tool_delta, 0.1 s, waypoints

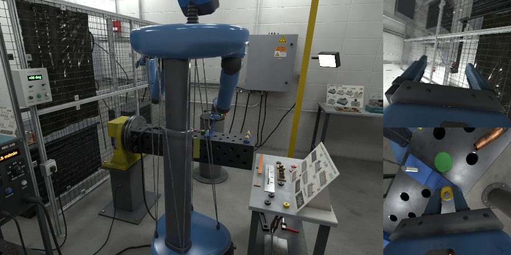R 164 596 1782, -21 97 -12, -46 1 89, 31. L -400 121 1967, -42 42 80, -89 0 -46, 94. Base. Camera 791, 0 31 95, 100 -1 0

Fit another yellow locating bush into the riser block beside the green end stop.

R498501506499500501470 L499500500500501501500 B500501500
